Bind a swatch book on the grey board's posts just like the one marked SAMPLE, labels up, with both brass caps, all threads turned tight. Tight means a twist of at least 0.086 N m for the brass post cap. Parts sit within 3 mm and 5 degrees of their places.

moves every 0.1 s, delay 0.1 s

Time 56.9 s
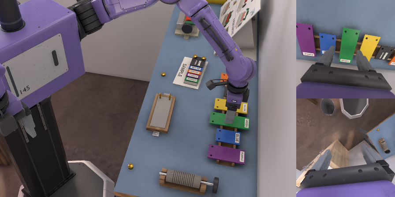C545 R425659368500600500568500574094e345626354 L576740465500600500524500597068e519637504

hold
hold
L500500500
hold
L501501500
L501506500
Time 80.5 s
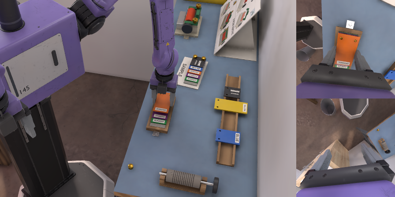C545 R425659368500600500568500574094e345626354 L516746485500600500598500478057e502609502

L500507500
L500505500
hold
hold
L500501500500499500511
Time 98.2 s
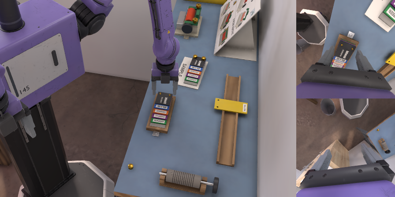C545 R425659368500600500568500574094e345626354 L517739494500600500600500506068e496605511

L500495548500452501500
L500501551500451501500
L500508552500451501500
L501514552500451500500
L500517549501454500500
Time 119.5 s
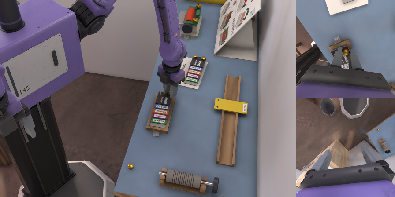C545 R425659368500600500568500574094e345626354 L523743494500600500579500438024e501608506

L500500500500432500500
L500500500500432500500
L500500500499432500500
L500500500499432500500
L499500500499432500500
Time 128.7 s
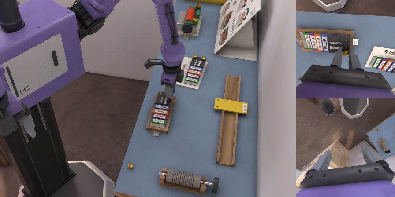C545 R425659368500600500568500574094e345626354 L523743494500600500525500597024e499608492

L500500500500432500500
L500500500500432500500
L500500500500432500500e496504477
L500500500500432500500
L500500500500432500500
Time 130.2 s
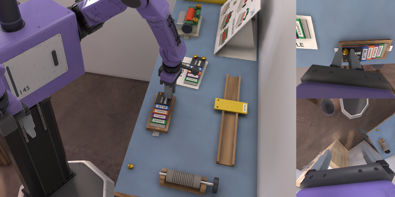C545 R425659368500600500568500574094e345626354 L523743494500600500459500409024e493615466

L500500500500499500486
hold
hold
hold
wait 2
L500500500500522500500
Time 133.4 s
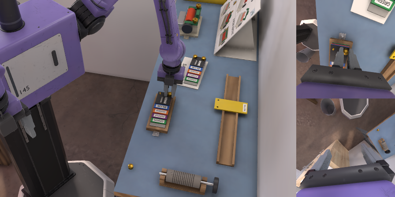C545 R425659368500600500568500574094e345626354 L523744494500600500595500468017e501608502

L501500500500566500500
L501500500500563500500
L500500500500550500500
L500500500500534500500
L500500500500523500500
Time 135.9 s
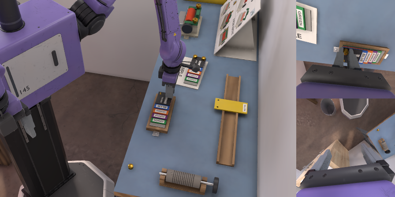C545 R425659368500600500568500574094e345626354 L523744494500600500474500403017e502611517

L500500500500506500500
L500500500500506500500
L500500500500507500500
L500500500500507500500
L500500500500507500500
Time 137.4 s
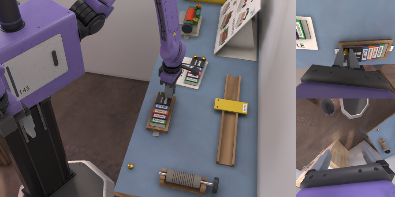C545 R425659368500600500568500574094e345626354 L523744494500600501452501412017e502612520

hold
hold
L500500500500501500510
L500500500500501500507
hold
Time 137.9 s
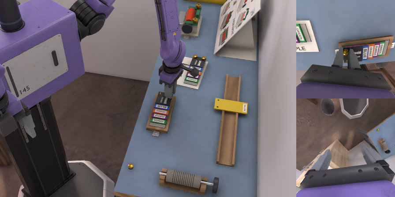C545 R425659368500600500568500574094e345626354 L523744494500600500448500415027e502612522

hold
L500499500
L500494500500498500500
L499488500500496500500
L498485497500488500500
L495486492500480500500
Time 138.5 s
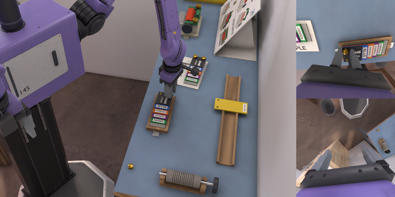C545 R425659368500600500568500574094e345626354 L523742494500600500449500414024e500611523

L490487480500469500500
L486489471500463500500
L488493475500471500500e496492481
L493497486e501503508
Le505512532
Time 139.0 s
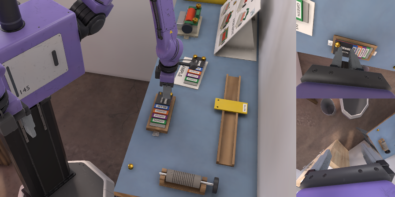C545 R425659368500600500568500574094e345626354 L519737486500600501489501401024e496605513

L500500501e506516540
L501500501499500500500e505520543
L500499498500499500510e505522540
L493498483500486500500e506509508
L483496465500470500500
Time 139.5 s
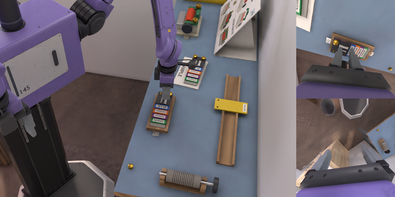C545 R425659368500600500568500574094e345626354 L519736486500600500493500400026e498612529

L475495450500456500500
L471496443500451500500
L470498442500450501500
L469500442499450501500
L470502443499450501500
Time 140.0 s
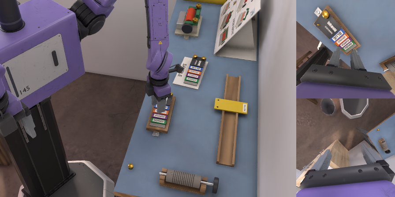C545 R425659368500600500568500574094e345626354 L509735466501600501549500413034e499607506

L471504443499450500500
L471507442499450500500
L471509442499450500500
L471512442499450501500
L472514445499450501500
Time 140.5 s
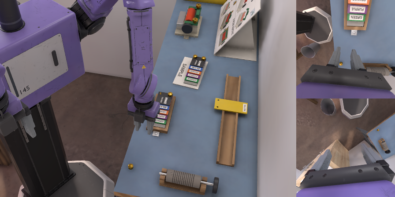C545 R425659368500600500568500574094e345626354 L497737441501600501596499471034e488606475

L474516450499455501500
L478516458499461500500
L484514468499472500500
L489511478499481500500
L494507487
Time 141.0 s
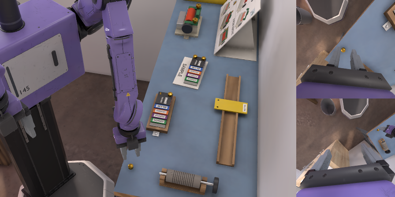C545 R425659368500600500568500574094e345626354 L487743421500600501594500534034e476613456

L498503494499496500500
hold
hold
hold
L502506501
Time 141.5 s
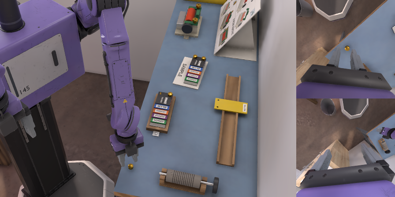C545 R425659368500600500568500574094e345626354 L485745417500600500591500542034e475615453

L505513501
L505518501
L504519500
L501517500
L500514500
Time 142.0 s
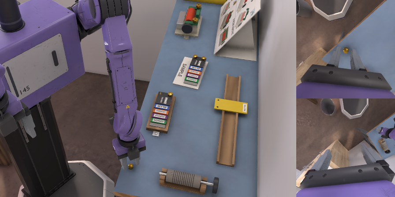C545 R425659368500600500568500574094e345626354 L487751417500600500591500542034e476619451

hold
L500504501
hold
L500500500500500500475
L500500500
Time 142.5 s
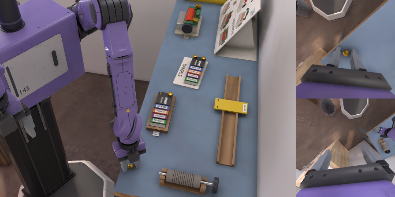C545 R425659368500600500568500574094e345626354 L487754418500600500591500542034e477621449

hold
hold
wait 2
L500493500500498500500
L501488501500495500500
L502484503500488500500
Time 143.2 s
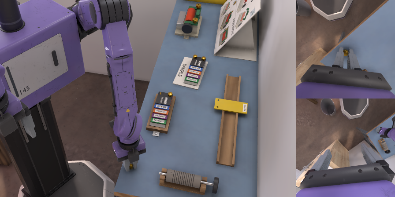C545 R425659368500600500568500574094e345626354 L487753417500600500590500543017e477621449

L503485508500479500500
L507484517500468500500
L512483528500459500500
L517482540500453500500
L520482548500451501500
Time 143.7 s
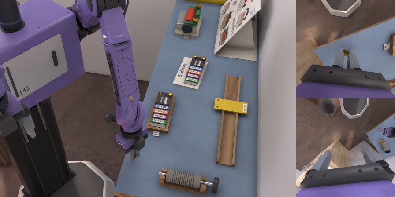C545 R425659368500600500568500574094e345626354 L490746424500600500565500576017e474614453

L522482553500450501500
L523482554500450500500
L524484555501449500500
L525485555501449500500
L527487555501450500500
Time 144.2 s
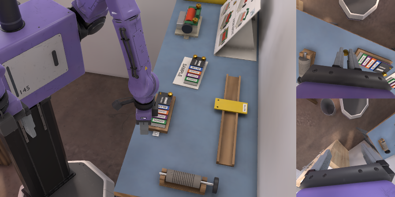C545 R425659368500600500568500574094e345626354 L500738447500600499494501600017e476605465

L528488555501450500500
L528490555501450500500
L527493555500450500500
L525497555501450500500
L523501554501450500500
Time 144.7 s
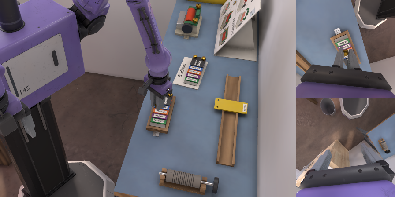C545 R425659368500600500568500574094e345626354 L511734471500600499426501568017e480600477

L518506552501450500500
L512510550501451500500
L503513545501455500500
L496515538501461500500
L491513527501472499500
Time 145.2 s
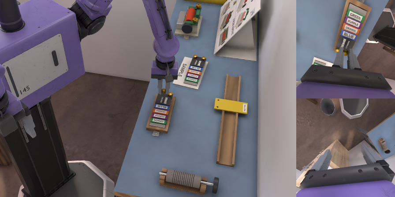C545 R425659368500600500568500574094e345626354 L516737493499600499400499501017e489602485

L490510518501482500500
L493506509
hold
hold
hold
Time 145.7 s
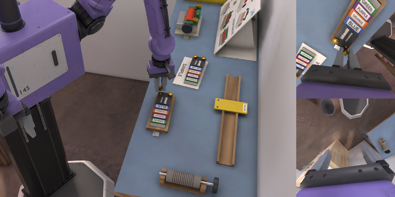C545 R425659368500600500568500574094e345626354 L513741499500600500402500479017e494604491

hold
L500500499
L501501497
L502502495
L502502494
L502503494
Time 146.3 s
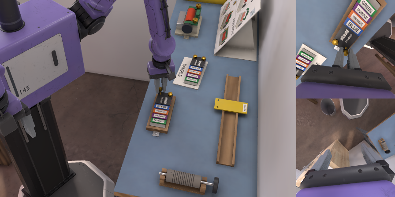C545 R425659368500600500568500574094e345626354 L514741498500600500402500479017e494605491

L502503495
L501504497
L501504499
L500504500
L500503500
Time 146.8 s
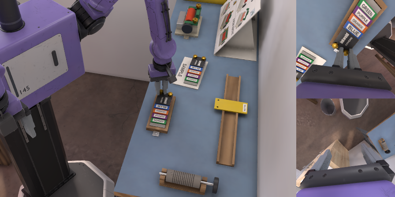C545 R425659368500600500568500574094e345626354 L514743496500600500402500479017e496606490

L500503500500500499500
hold
hold
hold
hold
L500500500500522500500
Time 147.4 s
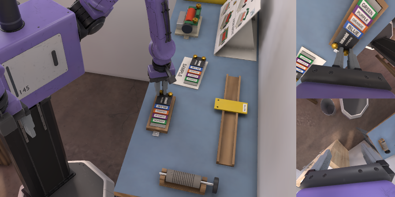C545 R425659368500600500568500574094e345626354 L514743496501600500402501479017e497606491

L501500501500545500500
L501500501500563500500
L501500501500567500500
L501500500500567500500
L501500500500567500500
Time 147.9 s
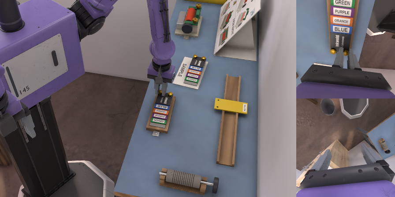C545 R425659368500600500568500574094e345626354 L514743496500600500409500541017e497606495

L501500500500567500500
L501500500500568499500
L501500500500568499500
L501500500500567499500
L502500500500567499500
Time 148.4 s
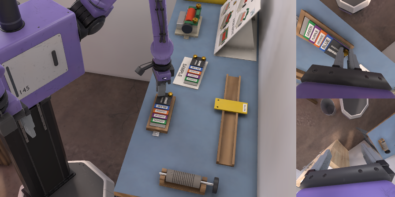C545 R425659368500600500568500574094e345626354 L514743497500600500487500599017e498606499

L502500500500567499500
L502500500500568499500
L502500499500568499500
L502500499500568499500
L502500499500567499500
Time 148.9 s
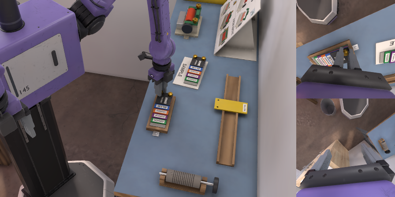C545 R425659368500600500568500574094e345626354 L514743497500600500578500562017e498606504

L501500500500567499500e501502518
L501500499500567499500
L501500499500568499500
L501500499500568499500
L501500500500567499500e501507527
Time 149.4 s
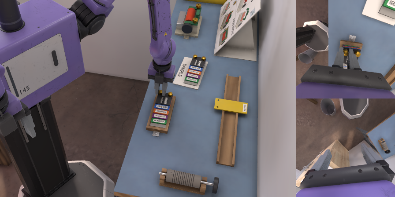C545 R425659368500600500568500574094e345626354 L514743497500600500594500466017e499607512

L501500500500567499500e500505519
L501500500500567499500e500502508
L501500500500567500500e500501502
L501500500500567500500e500500500
L501500500500567500500e500500498
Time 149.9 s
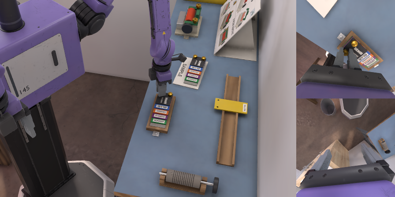C545 R425659368500600500568500574094e345626354 L514744496500600500519500402017e499609519

L501500500500568500500e500502505
L501500500500568500500
L501500500500567499500
L501501501500563499510
L501501501500545499507
